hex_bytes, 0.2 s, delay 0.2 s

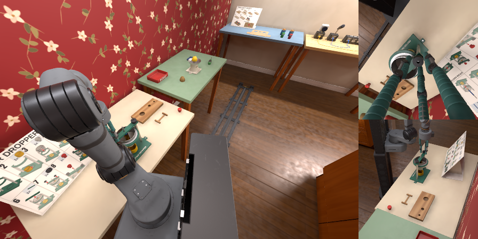R -322 536 358, 1 100 0, -57 1 -82, 39. Base. Camera 756, 0 74 67, 100 0 0

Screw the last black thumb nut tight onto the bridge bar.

8008008007E98112E0B27800800800
